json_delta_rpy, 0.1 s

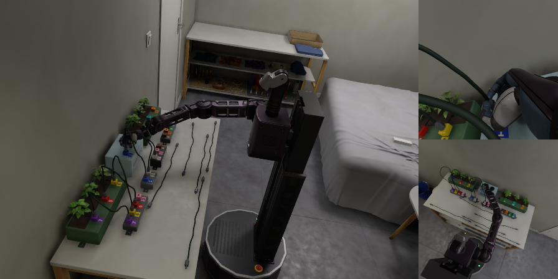R 708 150 156, 13 90 -40, 98 -17 -6, 0, tips 15 30 89, 16 44 91, 6 38 53, -8 36 47, -18 35 43. Base. Camera 274 1303 1075, 3 -82 -57, -99 -12 12

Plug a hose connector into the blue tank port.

{"arm": {"position": {"x": 0.1, "y": 0.2, "z": -1.5}}}
